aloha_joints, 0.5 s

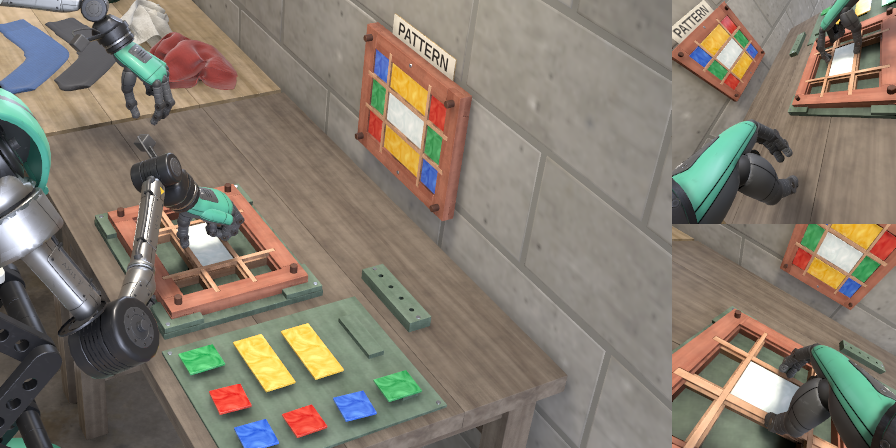R joints 30 28 -55 116 10 -78 65, 438 -5 46, 1 20 -98, 100 0 1, 59, tips 15 9 125, 24 84 126, 7 83 125, -10 42 59, -22 41 54. L joints 24 80 -29 108 95 -51 -30, 453 323 116, 0 0 -100, -70 71 0, 26, tips 15 -26 125, 24 -67 126, 7 -67 125, -10 -40 66, -22 -39 59. Torso joints 290. Base. Camera -173 -1449 1159, 43 71 -57, 88 -48 7
[0.418, 1.389, -0.507, 1.879, 1.664, -0.890, -0.523, 0.27, 0.015, -0.026, 0.125, 0.024, -0.067, 0.126, 0.007, -0.067, 0.125, -0.010, -0.040, 0.066, -0.022, -0.039, 0.059, 0.523, 0.485, -0.951, 2.021, 0.172, -1.358, 1.132, 0.61, 0.015, 0.009, 0.125, 0.024, 0.084, 0.126, 0.007, 0.083, 0.125, -0.010, 0.042, 0.059, -0.022, 0.041, 0.054, 0.290, 0.000, 0.000, 0.000]

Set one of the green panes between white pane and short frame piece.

[0.419, 1.389, -0.507, 1.880, 1.662, -0.891, -0.521, 0.27, 0.014, -0.026, 0.125, 0.024, -0.068, 0.126, 0.007, -0.067, 0.125, -0.010, -0.041, 0.065, -0.022, -0.040, 0.059, 0.536, 0.571, -0.865, 2.073, 0.272, -1.381, 1.073, 0.75, 0.015, 0.003, 0.125, 0.024, 0.091, 0.126, 0.006, 0.090, 0.126, -0.010, 0.042, 0.062, -0.022, 0.041, 0.057, 0.290, 0.000, 0.000, 0.000]
